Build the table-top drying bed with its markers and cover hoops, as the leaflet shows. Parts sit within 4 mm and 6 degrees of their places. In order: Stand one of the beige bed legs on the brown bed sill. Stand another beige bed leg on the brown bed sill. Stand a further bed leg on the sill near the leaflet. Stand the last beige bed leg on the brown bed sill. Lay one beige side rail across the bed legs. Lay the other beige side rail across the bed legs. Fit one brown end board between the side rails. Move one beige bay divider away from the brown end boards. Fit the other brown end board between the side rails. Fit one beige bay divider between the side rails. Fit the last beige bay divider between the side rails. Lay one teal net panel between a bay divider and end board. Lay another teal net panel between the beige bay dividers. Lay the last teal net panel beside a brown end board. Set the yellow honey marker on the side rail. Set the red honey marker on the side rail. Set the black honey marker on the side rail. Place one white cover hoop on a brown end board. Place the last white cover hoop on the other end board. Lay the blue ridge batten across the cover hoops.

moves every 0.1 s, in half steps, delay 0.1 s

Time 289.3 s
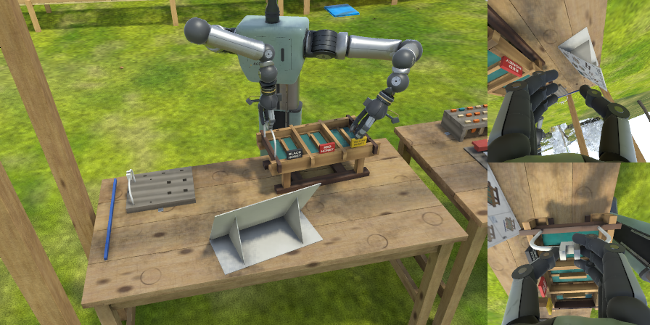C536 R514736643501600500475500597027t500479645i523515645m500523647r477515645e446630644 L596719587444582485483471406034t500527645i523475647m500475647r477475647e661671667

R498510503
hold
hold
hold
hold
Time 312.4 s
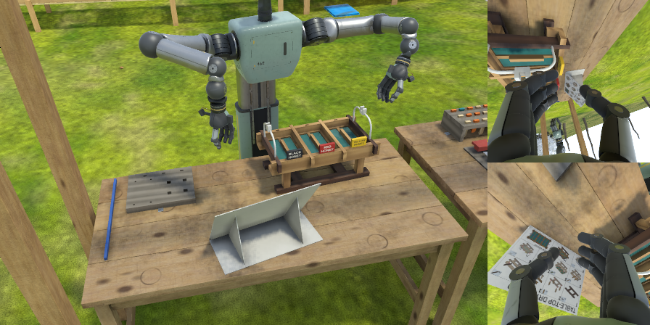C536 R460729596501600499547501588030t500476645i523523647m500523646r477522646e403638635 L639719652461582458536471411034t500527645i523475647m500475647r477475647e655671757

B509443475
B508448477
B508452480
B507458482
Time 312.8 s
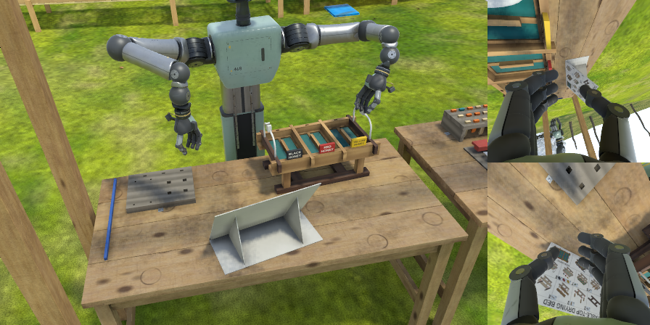C536 R428729589500600499553501585030t500476645i523523647m500523646r477522646e374638632 L610719631458582461530471409034t500527645i523475647m500475647r477475647e634671735

B506465485
B505472488
B504479491
B503486494
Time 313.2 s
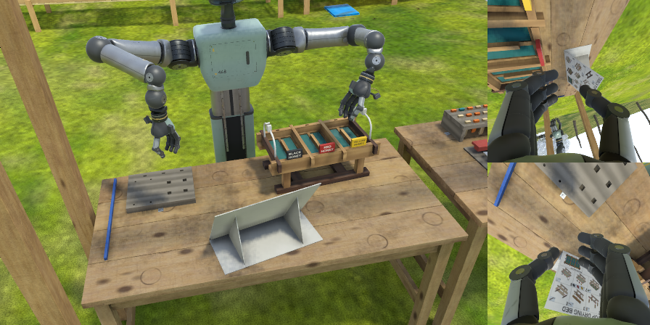C536 R409729586501600499557500582030t500476645i523523647m500523646r477522646e355638631 L593719620457582462526471408034t500527645i523475647m500475647r477475647e619671722

B502493497
hold
hold
hold
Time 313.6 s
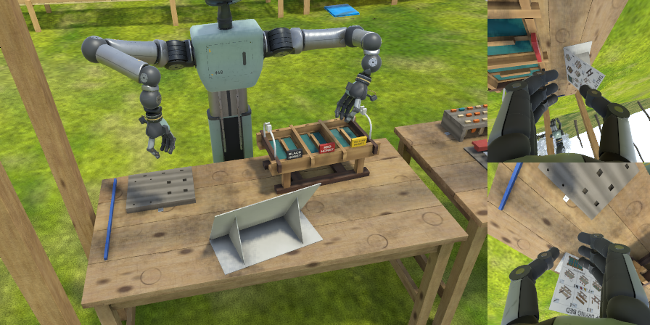C536 R406729585500600499557501582030t500476645i523523647m500523646r477522646e350638631 L590719618456582463525471408034t500527645i523475647m500475647r477475647e616671718

hold
hold
R482514502500504500500
R466530503500510500500
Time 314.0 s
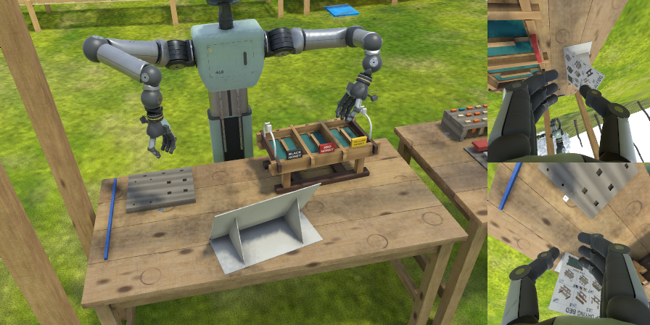C536 R406729585500600499557501582030t500476645i523523647m500523646r477522646e351638631 L590719618456582463525471408034t500527645i523475647m500475647r477475647e616671718

R445550505500516500500
R428564505500522500500
R415578506500526500500
R411584505498528499500e458570539
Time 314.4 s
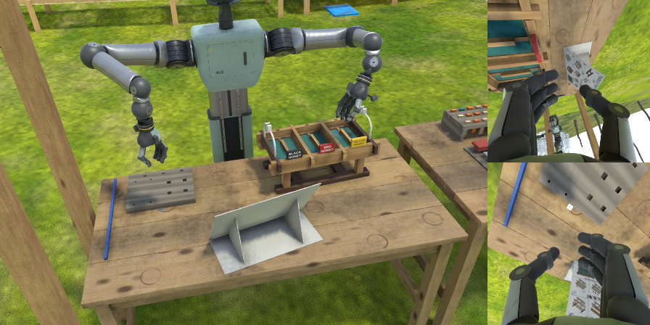C536 R393741586500600499568500573030t500476645i523523647m500523646r477522646e345646635 L590719619456582463525471408034t500527645i523475647m500475647r477475647e616671718

R408588506498528499500e461574541
R406588505500528500500e468568539
R407588503500528500500e477556533
R408586506500530500500e484544526
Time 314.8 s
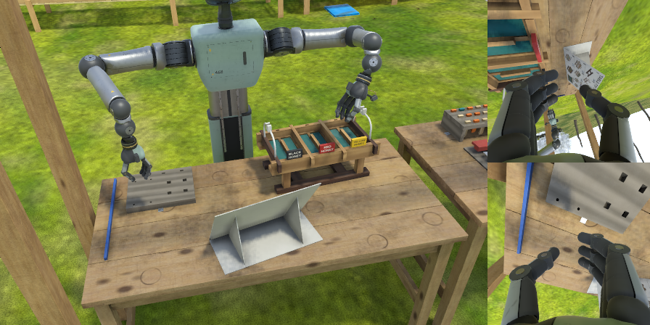C536 R373760587501600500582500557030t500476645i523523647m500523646r477522646e336661644 L590719618456582463525471408034t500527645i523475647m500475647r477475647e616671718

R408586506499530502500e489538519
R409584504499528502500e495530511 Le499502494
R409586504499528502500
R409586504498528499500
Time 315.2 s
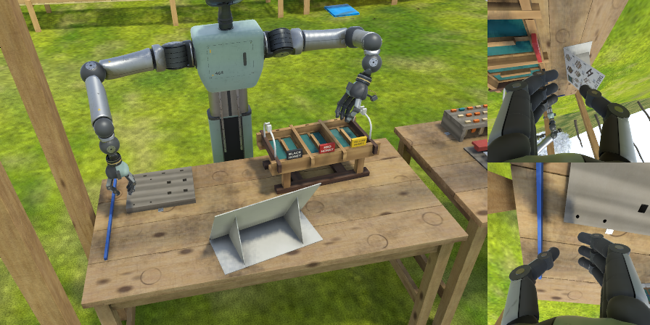C536 R352780587500600500593500537030t500476645i523523647m500523646r477522646e334670648 L590719618456582463525471408034t500527645i523475647m500475647r477475647e616672718

R422574504498524499500
R435560506499520502500
R456540503499516502500
R473524503
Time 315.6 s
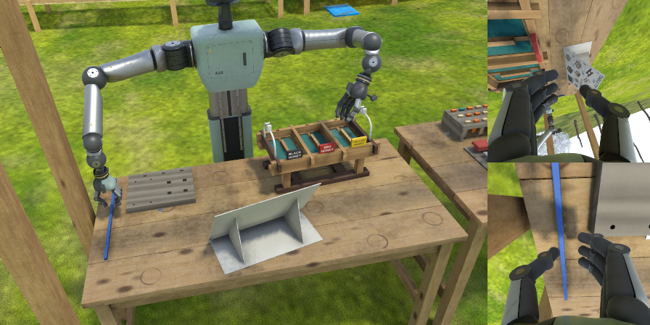C536 R336795588500600500598500521030t500476645i523523647m500523646r477522646e335674645 L590719618456582463525471408034t500527645i523475647m500475647r477475647e616672718

R489510502499504502500
hold
R500498503
hold
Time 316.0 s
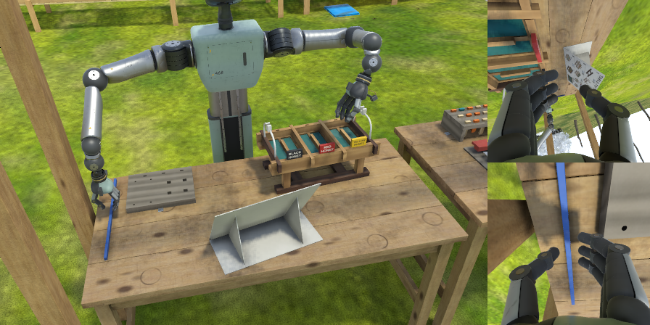C536 R334798588499600500598501518030t500476645i523523647m500523646r477522646e336675644 L590719618456582463525471408034t500527645i523475647m500475647r477475647e616672718

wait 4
R502498501
hold
R502498501
hold
hold
R498516503500500497500
R494532505
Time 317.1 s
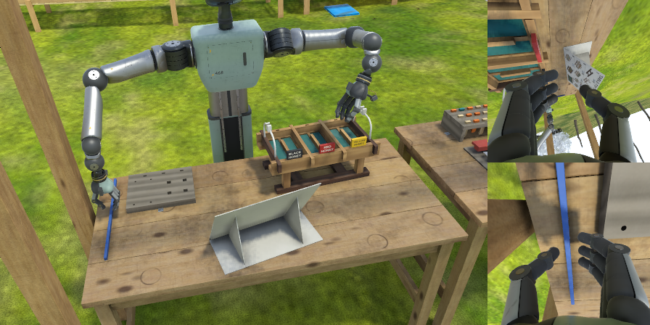C536 R334798588500600500598500518030t500476645i523523647m500523646r477522646e336675644 L590719618456582463525471408034t500527645i523475647m500475647r477475647e616672718

R495542504
R496544502t500501500i500498500m500499500r500500501
R499538502t500505500i500495500m500496500r500496501
R500526503i500495500
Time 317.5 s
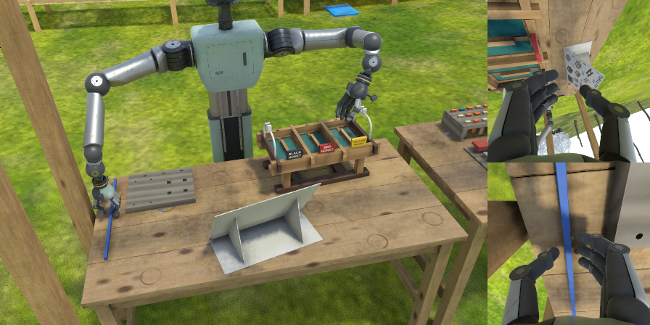C536 R333807589501600500598499518029t500476645i523522647m500523646r477523647e339679640 L590719618456582463525471408034t500527645i523475647m500475647r477475647e616672718

R500512503500500500500t500505500i500495500m500496500r500495500
Rt500505500i500494500m500496500r500494500
Rt500505500i500494500m500496500r500494500
Rt500505500i500494500m500496500r500494500
